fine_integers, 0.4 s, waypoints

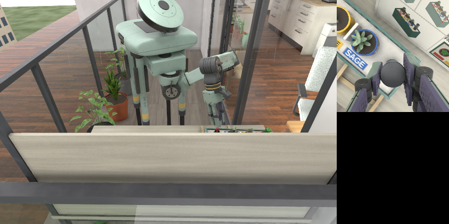R 642 47 214, 32 7 -94, 21 -98 0, 28. Base. Camera 1230 -437 807, -74 31 -59, 40 92 -3
64158,4732,21418,-30429,-3292,-5142,2836,0,0,0

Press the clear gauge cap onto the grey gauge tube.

64117,4882,19557,-30587,-3220,-5283,20,-1,0,0
